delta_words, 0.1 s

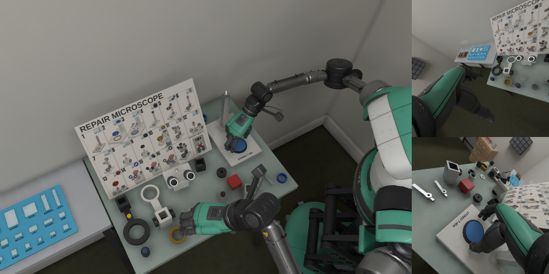R 144 1185 740, -2 100 0, -71 -1 -71, 68, tips 15 5 124, 23 88 125, 6 88 125, -10 40 66, -21 39 60. L 25 888 314, 0 100 0, 97 0 -25, 96, tips 15 12 123, 21 -106 124, 4 -106 125, -13 -107 122, -28 -104 102. Base. Camera 1229, 2 84 54, 100 -2 0

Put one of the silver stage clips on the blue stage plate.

R right 8 up 23 away 14 cw 1t500501500i500500500m500500500l500500500 L right 0
